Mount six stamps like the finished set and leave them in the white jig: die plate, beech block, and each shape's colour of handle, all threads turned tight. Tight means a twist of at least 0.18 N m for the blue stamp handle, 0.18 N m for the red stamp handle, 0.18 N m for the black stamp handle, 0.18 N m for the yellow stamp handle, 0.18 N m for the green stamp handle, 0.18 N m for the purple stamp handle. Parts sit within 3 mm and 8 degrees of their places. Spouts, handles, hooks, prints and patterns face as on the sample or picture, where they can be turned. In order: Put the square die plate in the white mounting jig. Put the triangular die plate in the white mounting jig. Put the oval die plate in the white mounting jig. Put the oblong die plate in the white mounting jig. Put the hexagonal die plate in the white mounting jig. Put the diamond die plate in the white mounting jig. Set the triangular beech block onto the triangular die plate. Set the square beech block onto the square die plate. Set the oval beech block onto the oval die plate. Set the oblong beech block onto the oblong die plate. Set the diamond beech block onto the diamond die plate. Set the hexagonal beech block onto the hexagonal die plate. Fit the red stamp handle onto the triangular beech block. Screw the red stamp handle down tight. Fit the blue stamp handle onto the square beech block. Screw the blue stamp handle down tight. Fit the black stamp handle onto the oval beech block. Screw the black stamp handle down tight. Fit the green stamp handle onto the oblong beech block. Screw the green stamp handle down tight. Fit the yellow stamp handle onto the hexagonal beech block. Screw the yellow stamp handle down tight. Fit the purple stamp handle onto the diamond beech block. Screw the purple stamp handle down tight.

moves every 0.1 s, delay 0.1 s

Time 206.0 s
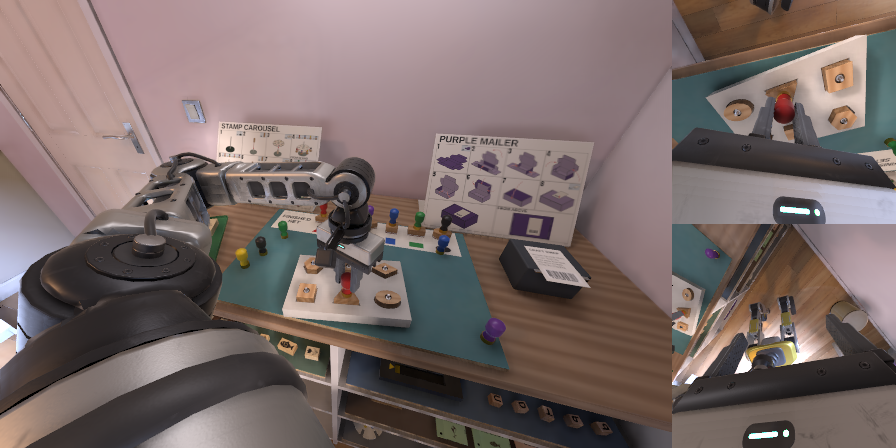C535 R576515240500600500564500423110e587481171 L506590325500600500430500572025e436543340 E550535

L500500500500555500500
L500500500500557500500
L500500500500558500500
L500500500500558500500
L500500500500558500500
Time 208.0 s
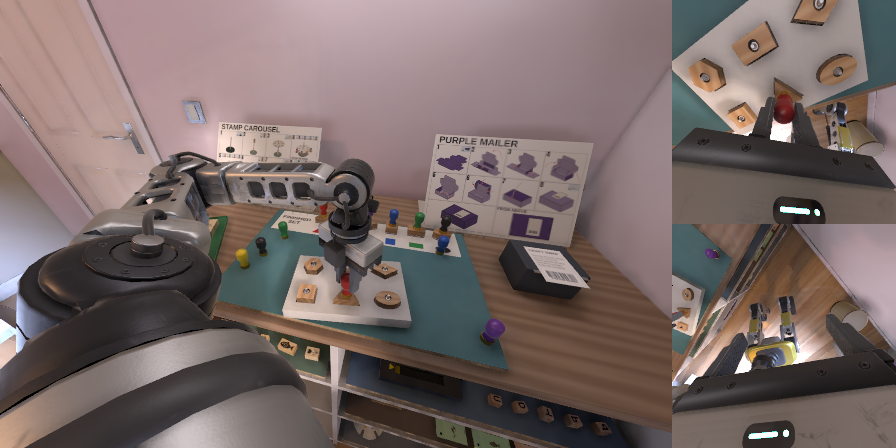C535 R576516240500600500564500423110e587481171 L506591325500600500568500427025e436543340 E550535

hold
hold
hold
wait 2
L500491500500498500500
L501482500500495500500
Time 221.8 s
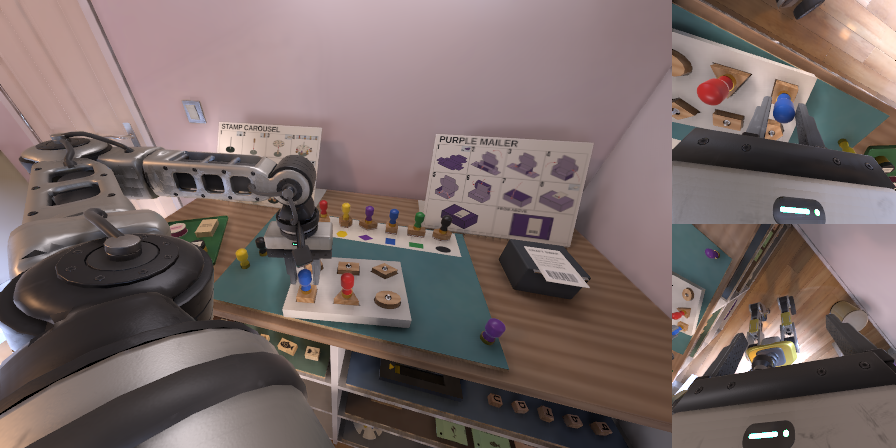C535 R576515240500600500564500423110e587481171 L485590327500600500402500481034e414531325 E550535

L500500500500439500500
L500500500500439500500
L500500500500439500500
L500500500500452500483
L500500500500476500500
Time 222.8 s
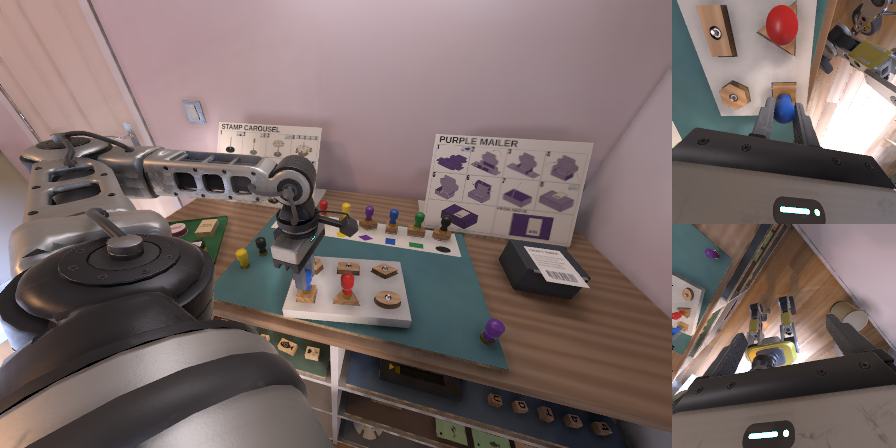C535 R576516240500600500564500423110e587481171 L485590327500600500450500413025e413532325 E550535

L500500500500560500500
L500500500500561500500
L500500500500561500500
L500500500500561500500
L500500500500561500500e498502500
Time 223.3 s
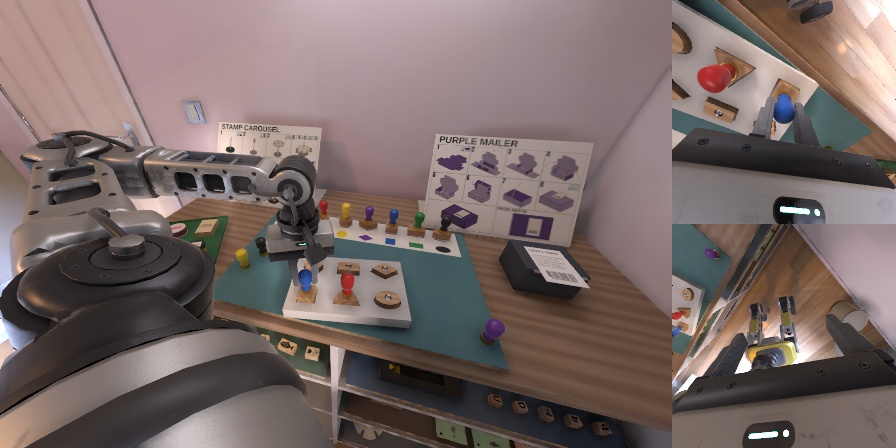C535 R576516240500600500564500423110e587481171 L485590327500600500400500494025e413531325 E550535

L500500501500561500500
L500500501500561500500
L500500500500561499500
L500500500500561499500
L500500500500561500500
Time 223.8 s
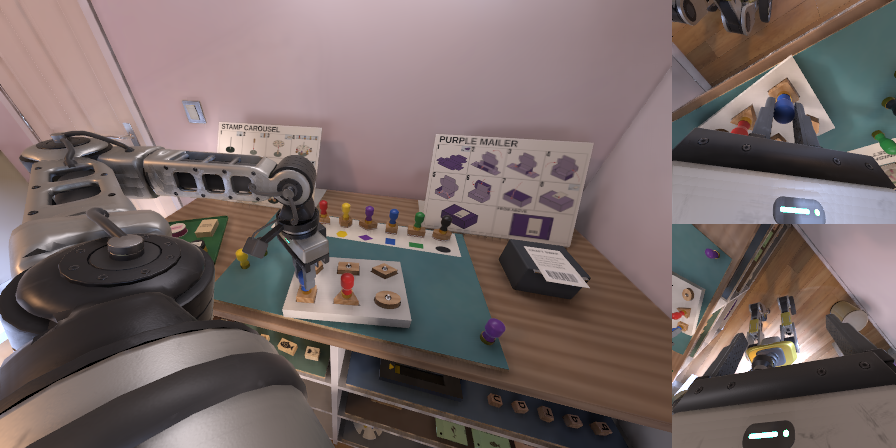C535 R576515240500600500564500423110e587481171 L485590327500600500461500592025e413531325 E550535

L500500500500561500500
L500500500500561500500e498502500
L500500500500561499500
L500500500500561500500
L500500500500561500500
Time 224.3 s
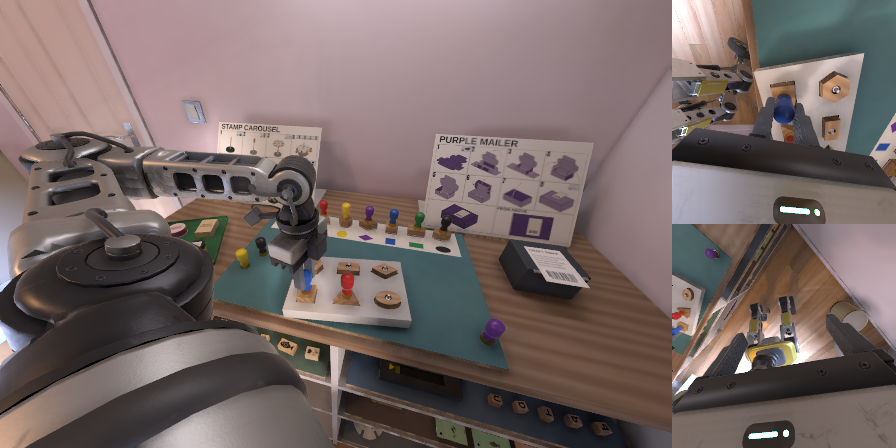C535 R576515240500600500564500423110e587481171 L485590327500600500565500576025e413531325 E550535

L500500500500561500500
L500500500500561500500
L500500500500561500500e501503501
L500500500500561500500
L500500500500561500500
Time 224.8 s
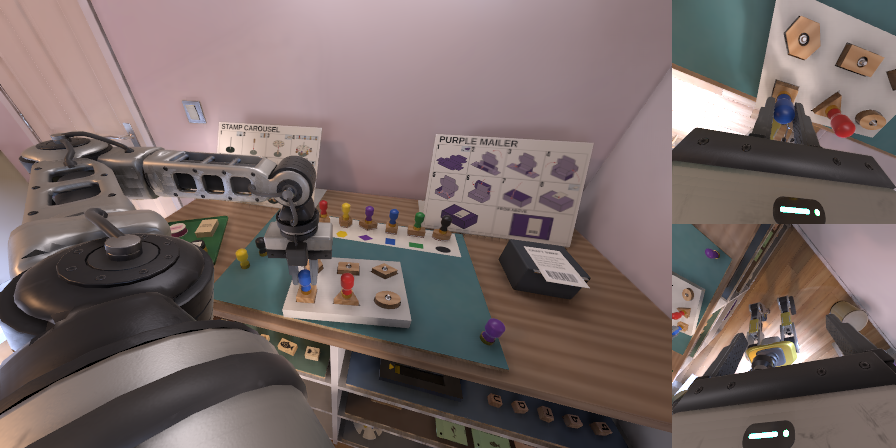C535 R576516240500600500564500423110e587481171 L485591327500600500597500475025e413532325 E550535

L500500500500561500500
L500500500500561500500
L500500500500561500500
L500500500500548500500
L500500500500525500500
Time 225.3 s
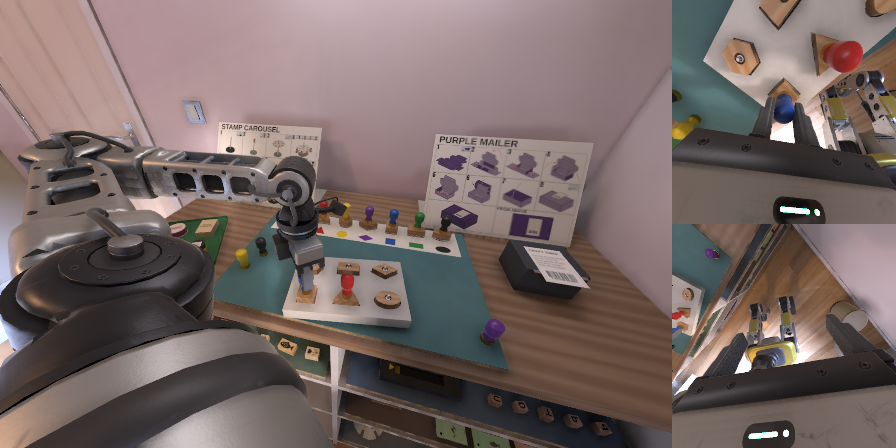C535 R576516240500600500564500423110e587481171 L485591327500600500527500404025e413531325 E550535

hold
hold
hold
L500500500500500500510
L500500500500500500509
hold
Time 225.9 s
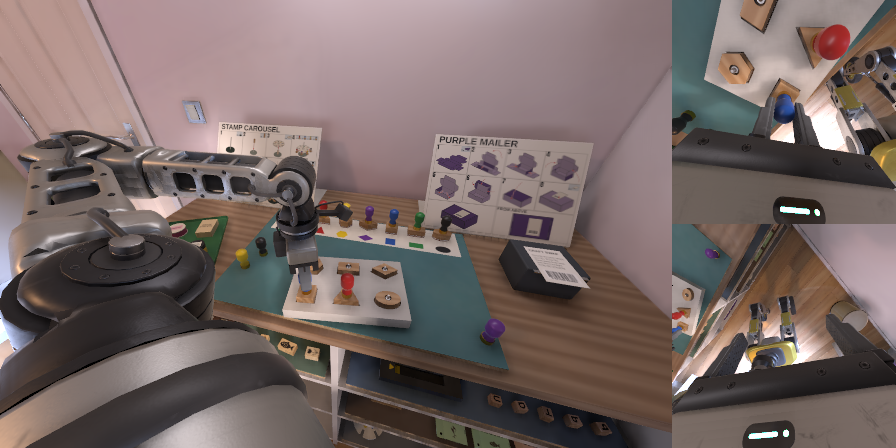C535 R576516240500600500564500423110e587481171 L485591327500600500520500402035e413531325 E550535

hold
L500500500500486500500
L500500500500463500500e501505501
L500500500500446500500
L500500500500440500500
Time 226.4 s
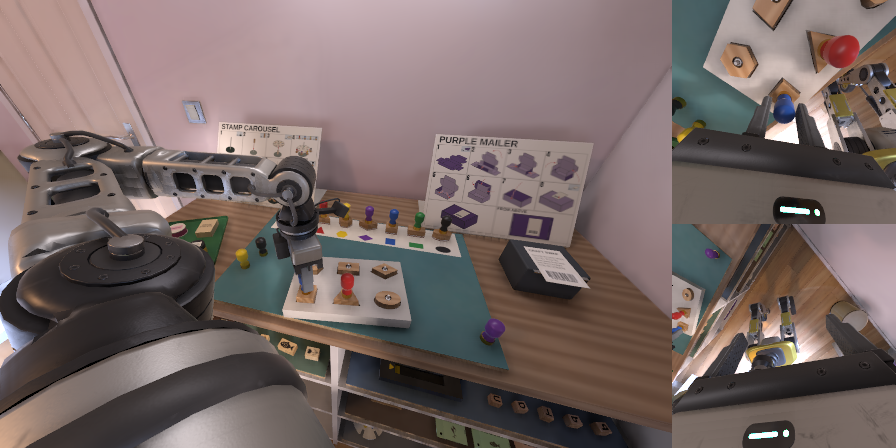C535 R576516240500600500564500423110e587481171 L485590327500600500553500415034e413532325 E550535

L500500500500439500500
L500500500500439500500
L500500500500439500500
L500500500500439500500
L500500500500439500500
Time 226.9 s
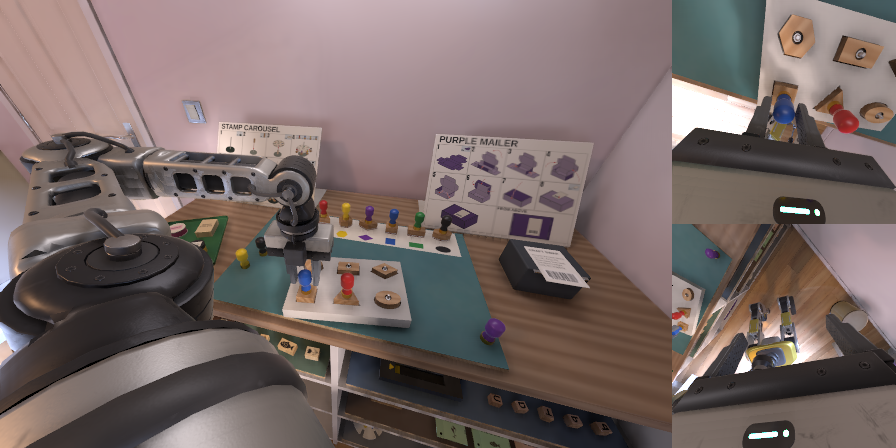C535 R576515240500600500564500423110e587481171 L485590327500600500600500510034e413531325 E550535

L500500500500439500500
L500500500500439500500
L500500500500439500500e498502500
L500500500500439500500
L500500500500439500500
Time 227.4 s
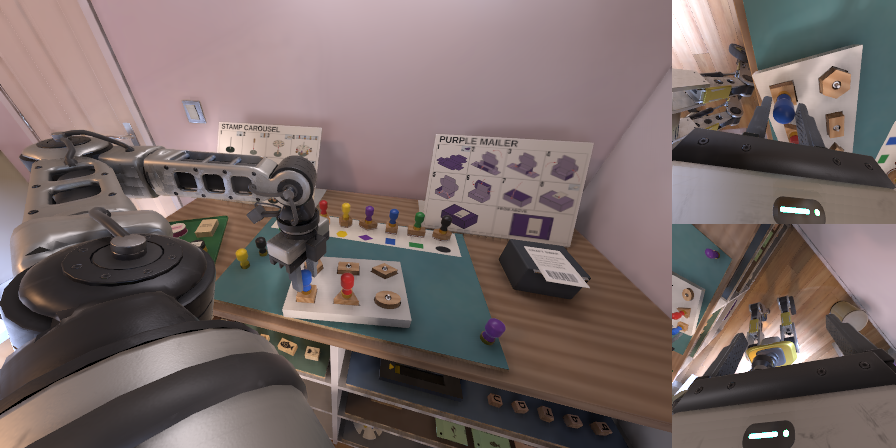C535 R576515240500600500564500423110e587481171 L485590327500600500535500594034e413532325 E550535

L500500500500439500500
L500500500500439500500
L500500500501439500500
L500500500500439500500
L500500500500439500500e499502500
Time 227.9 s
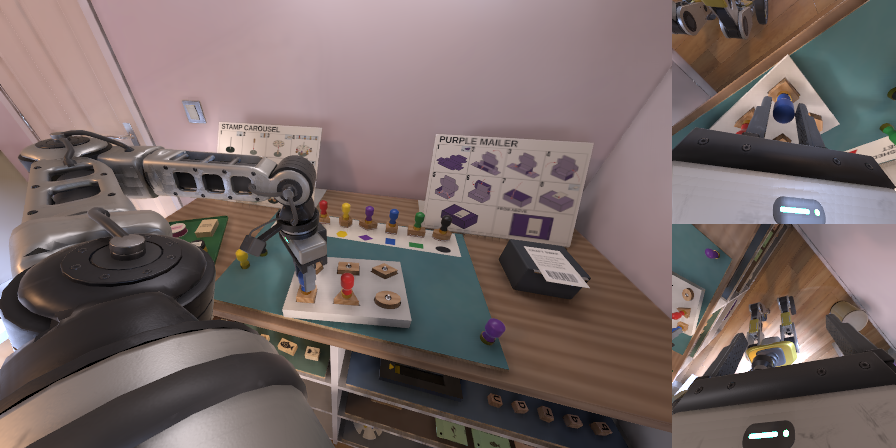C535 R576515240500600500564500423110e587481171 L485591327500600500431500573034e413531325 E550535

L500500500500439500500
L500500500500439500500
L500500500500439500500
L500500500500439500500
L500500500500439500500
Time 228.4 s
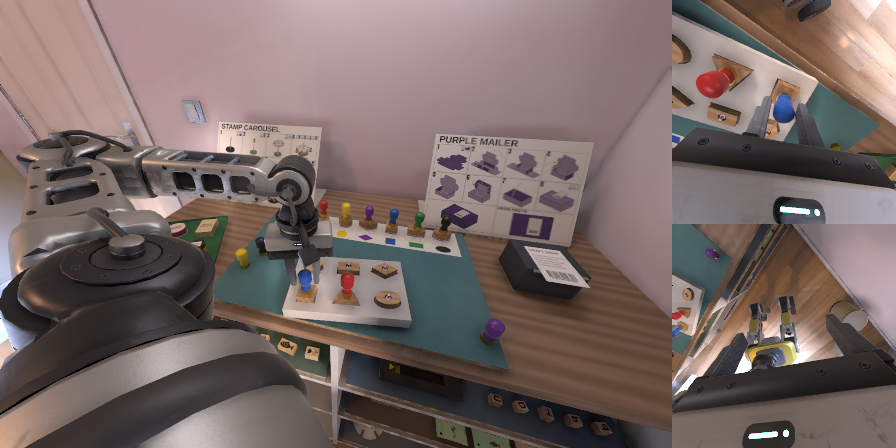C535 R576515240500600500564500423110e587481171 L485590327500600500404500470034e413531324 E550535

L500500500500439500500e501503501
L500500500500439500500
L501500500500453500482
L500500500500476500500
hold
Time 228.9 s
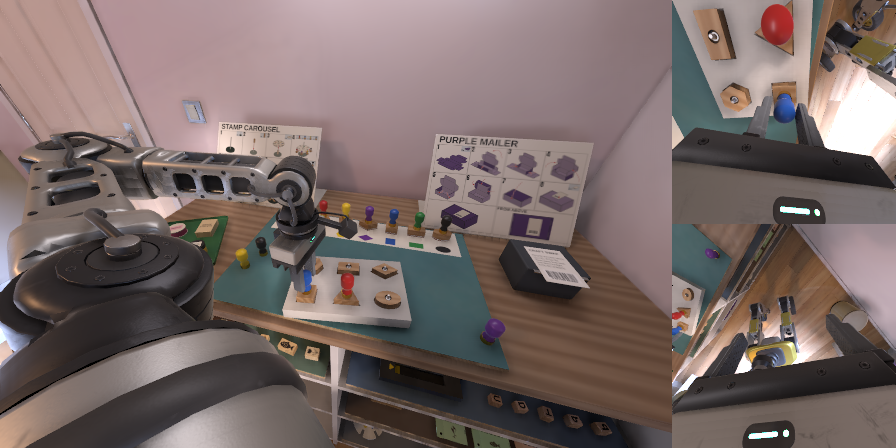C535 R576516240500600500564500423110e587481171 L485591327500600500470500404025e413531325 E550535

hold
L500500500499514500500
L500500500499537500500
L500501500500554500500
L500501500501560500500
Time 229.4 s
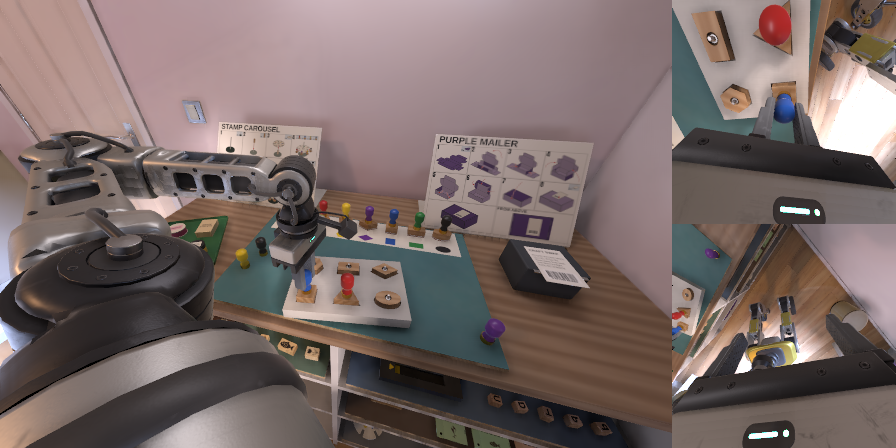C535 R576516240500600500564500423110e587481171 L485591327500600500442500419025e413531325 E550535

L500500500500561500500
L500500500500561500500e501504501
L500500500500561500500
L500500500500561500500
L500501500500561500500
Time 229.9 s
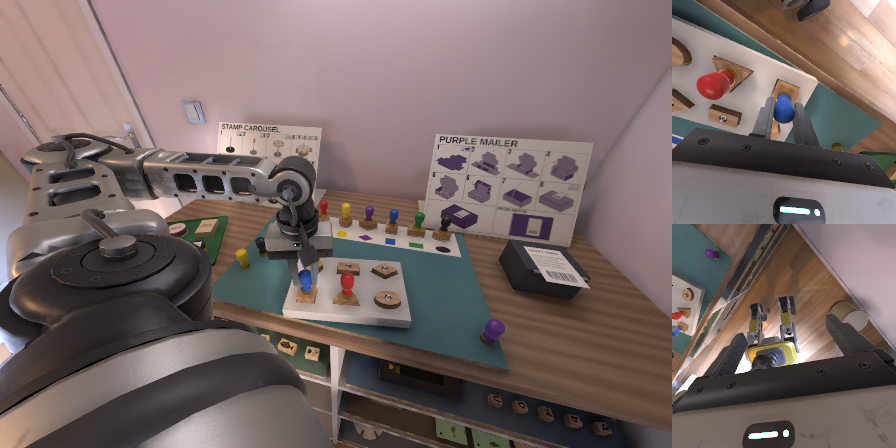C535 R576516240500600500564500423110e587481171 L485591327500600500401500516025e413532325 E550535

L500501500501561500500
L500500500501561500500
L500500501500561500500
L500501501500561500500
L500500501500561500500
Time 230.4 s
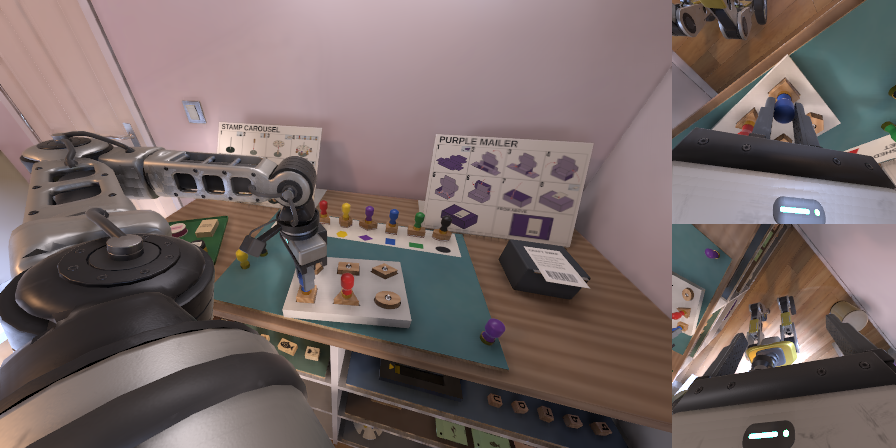C535 R576516240500600500564500423110e587481171 L485591327500600499471500596025e413531325 E550535

L500500501501561500500e499502500
L500500501501561500500
L500500500500561500500
L500500501500561500500
L500500501500561499500
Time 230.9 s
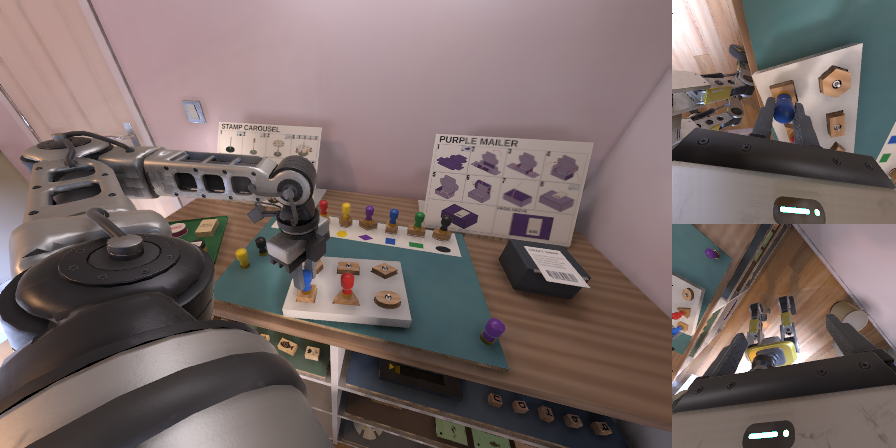C535 R576515240500600500564500423110e587481171 L485590327500600500573501568025e414531325 E550535

L500500500500561499500
L500501500501561500500e501503501
L501501500501562500500
L501500500500562500500
L500500500499561500500
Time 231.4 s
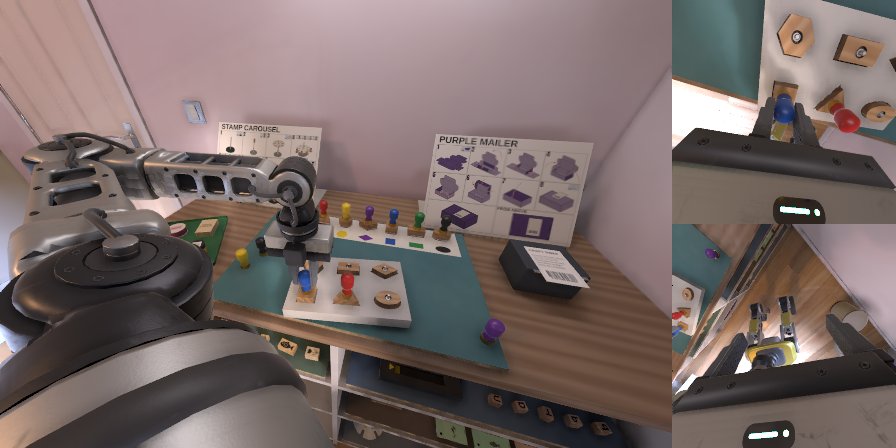C535 R576515240500600500564500423110e587481171 L485591327500600500593500464025e413532325 E550535

L500500500500561500500
L500500500500561499500
L500500500500548500500
L500500500500524500500
hold
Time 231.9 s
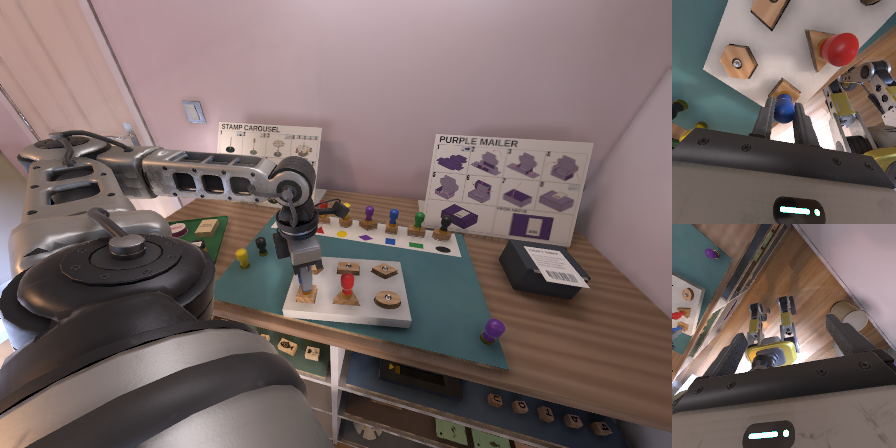C535 R576515240500600500564500423110e587481171 L485591327500600500522500403025e413531325 E550535

hold
L500500500500500500510
L500500500500500500509
hold
hold
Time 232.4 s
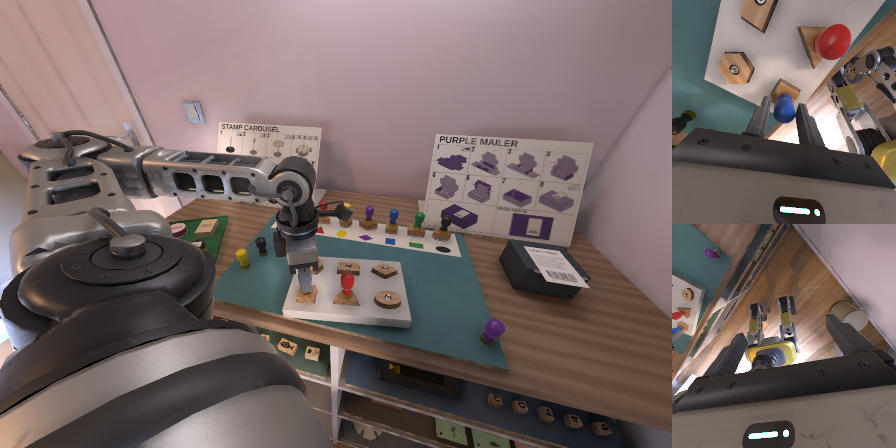C535 R576516240500600500564500423110e587481171 L485591327500600500521500402034e413531325 E550535

L500500500500496500500
L500500500500477500500
L500500500500457500500e501503501
L500500500500448500500
L500500500500446500500
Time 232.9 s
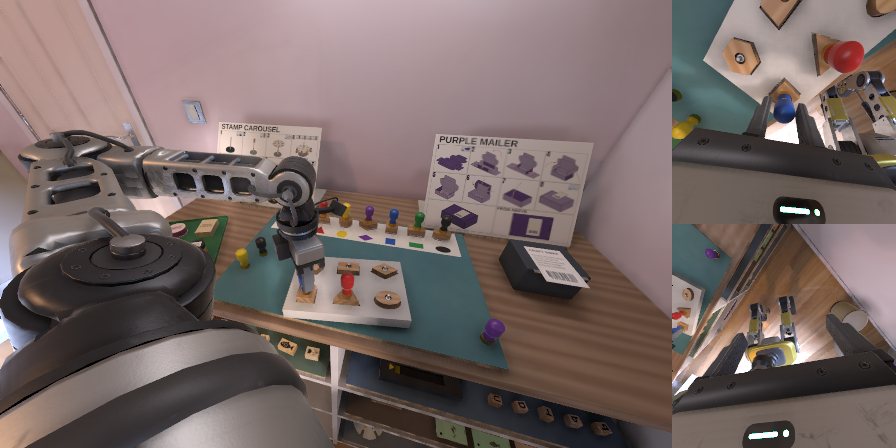C535 R576516240500600500564500423110e587481171 L485591327500600500558500419034e413532325 E550535

L500500500500445500500
L500500500500445500500
L500500500500445500500
L500500500500445499500
L501500500500445499500
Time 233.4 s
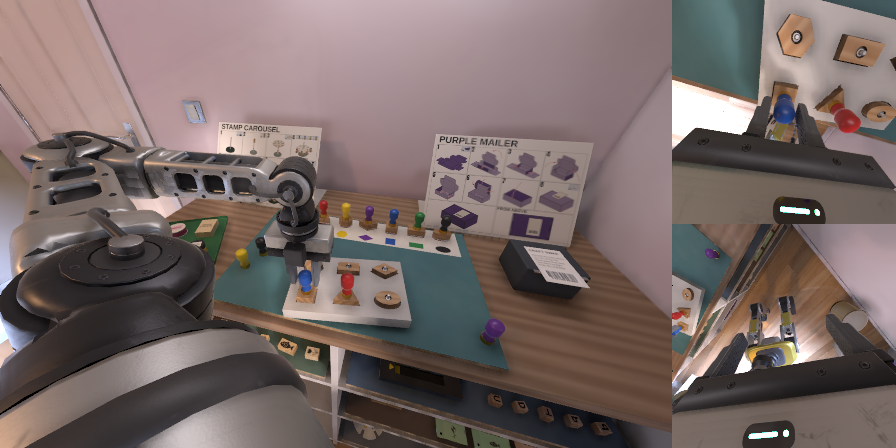C535 R576516240500600500564500423110e587481171 L485591327500600500600500505034e413531325 E550535

L500500500500445500500e501503501
L500500500500445500500
L500500500500445500500
L500500500500445500500
L500500500500445500500
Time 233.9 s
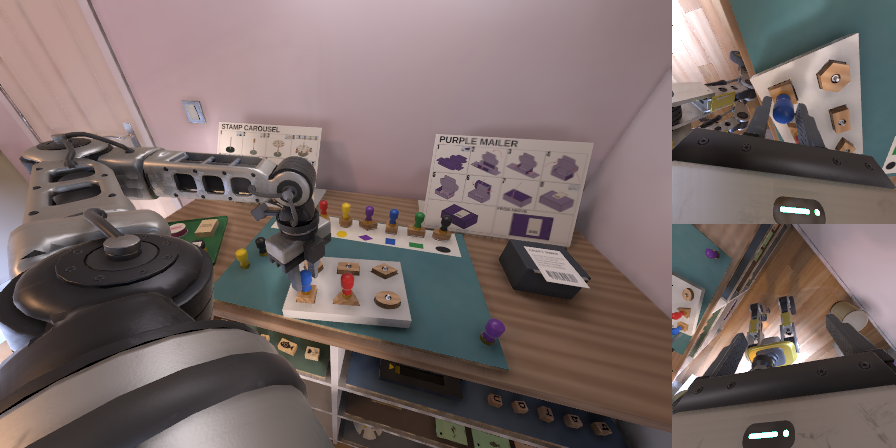C535 R576516240500600500564500423110e587481171 L485591327500600500549500587034e413531325 E550535

L500500500500445500500
L500500500500445500500
L500500500500445500500
L500500500500449500482e499502500
L500500500500467500500
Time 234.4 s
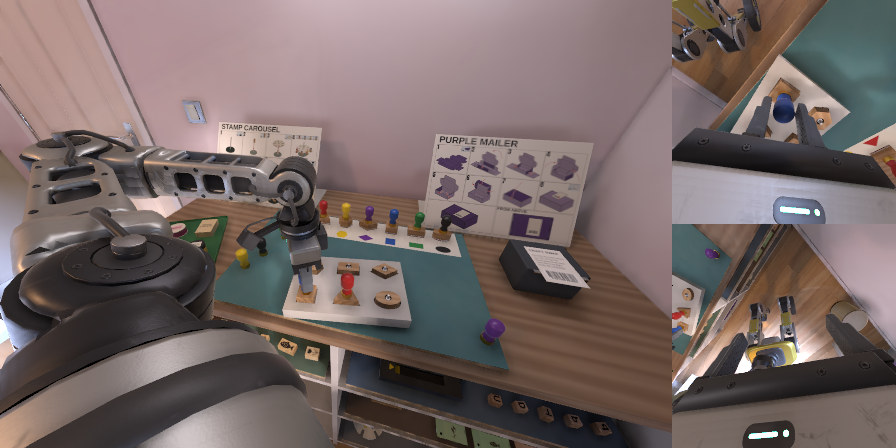C535 R576516240500600500564500423110e587481171 L485591327500600500453500588034e413531325 E550535

hold
L500500500500498500500
L500500500500504500500
L500500500500523500500
L500500500500544500500
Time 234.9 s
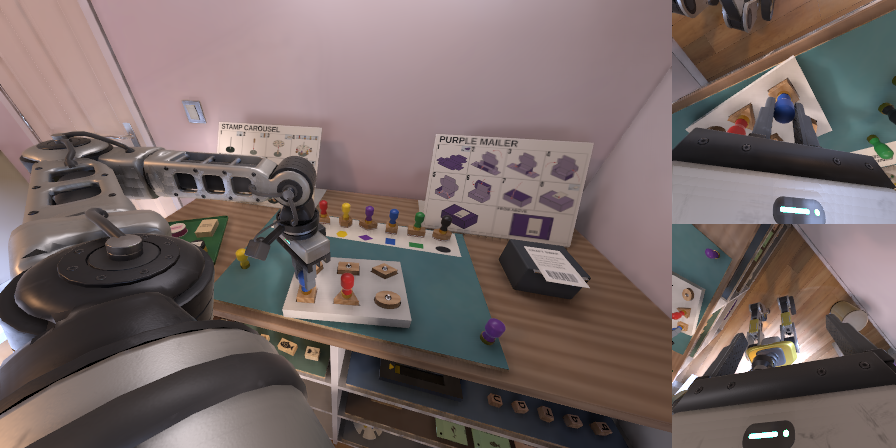C535 R576515240500600500564500423110e587481171 L485591327500600500441500581025e413531325 E550535

L500500500500554500500
L500500500500556500500
L500500500500557500500
L500500500500557500500e498502500
L500500500500557500500
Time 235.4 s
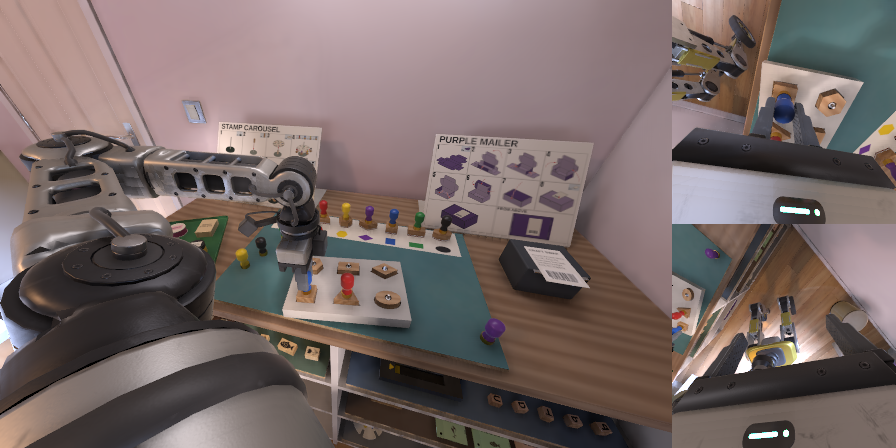C535 R576515240500600500564500423110e587481171 L485591327500600500535500594025e413531325 E550535

L500500500500557500500
L500500500500557500500
L500500500500556500500
L500500500500557500500
L500500500500556500500
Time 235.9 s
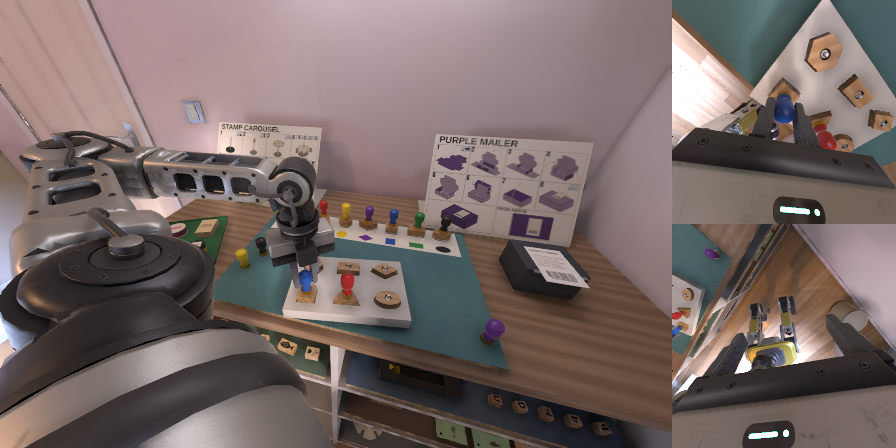C535 R576516240500600500564500423110e587481171 L485591327500600500598500519025e413531325 E550535

L500500500500548500500e499502500
L500500500500537500500
L500500500500528500500
L500501500500520500500
L500501500500512500500
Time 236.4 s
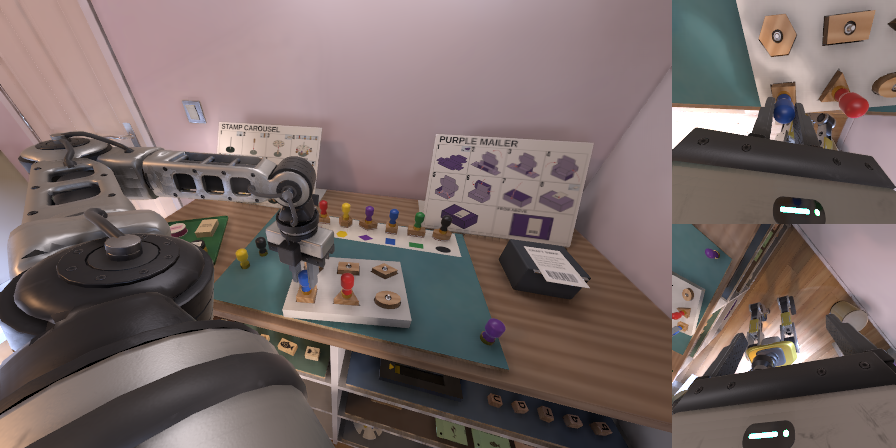C535 R576516240500600500564500423110e587481171 L485591327500600500588500452026e413531324 E550535

hold
hold
L500501500500501500513
hold
L500500500
